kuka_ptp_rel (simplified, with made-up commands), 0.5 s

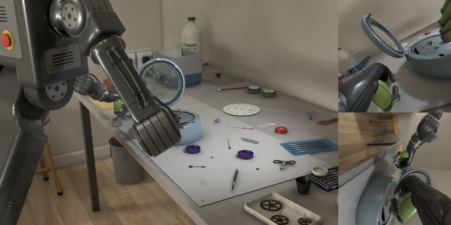R joints -6 42 -42 133 -10 -48 -19, 368 -137 85, 70 -26 -66, 35 94 0, 2, tips 17 34 107, 19 60 108, 6 44 74, -9 41 66, -21 39 60. L joints 46 40 -94 109 -13 -45 95, 433 43 26, 22 -29 -93, -91 29 -31, 3, tips 17 -34 107, 18 -60 107, 6 -43 74, -10 -40 66, -21 -39 59. Torso joints 446. Base. Camera -620 -997 554, 73 60 -33, 62 -78 -4

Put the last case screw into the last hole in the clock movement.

R: PTP_REL {A1 6.05, A2 6.04, A3 4.89, A4 1.47, A5 24.49, A6 -4.29, A7 5.88}
R: GRIP(2.6)
L: PTP_REL {A1 -0.02, A2 0.02, A3 0.00, A4 0.07, A5 -0.04, A6 -0.05, A7 0.00}
L: GRIP(2.9)
